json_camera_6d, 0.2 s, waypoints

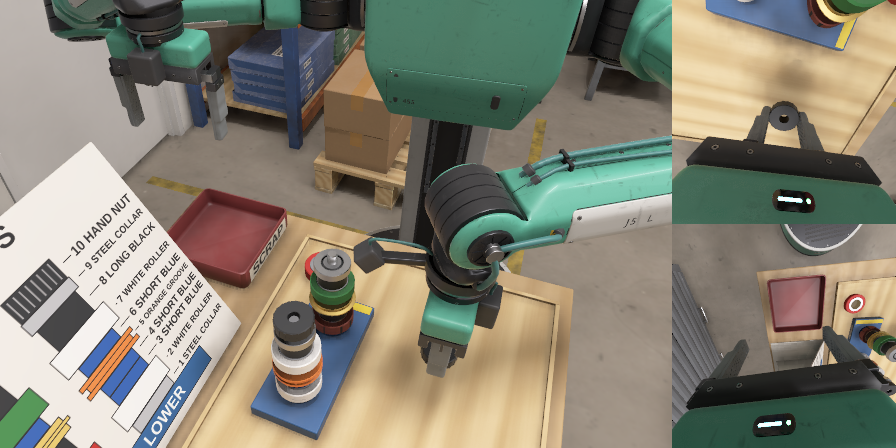R -207 -134 713, 0 72 69, 96 18 -19, 110. L 120 142 624, 0 72 70, 33 -66 68, 40. Camera 613, 0 -72 -69
{"right": {"position": [-0.207, -0.134, 0.713], "rotation": [0.265, -0.667, 0.696, 0.964, 0.183, -0.192], "gripper": 0.110}, "left": {"position": [0.120, 0.142, 0.624], "rotation": [-0.945, -0.228, 0.233, 0.326, -0.659, 0.678], "gripper": 0.040}}

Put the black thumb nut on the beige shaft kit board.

{"right": {"position": [-0.207, -0.134, 0.713], "rotation": [0.265, -0.666, 0.697, 0.964, 0.183, -0.191], "gripper": 0.110}, "left": {"position": [0.137, 0.171, 0.641], "rotation": [-0.950, -0.219, 0.224, 0.313, -0.662, 0.681], "gripper": 0.030}}
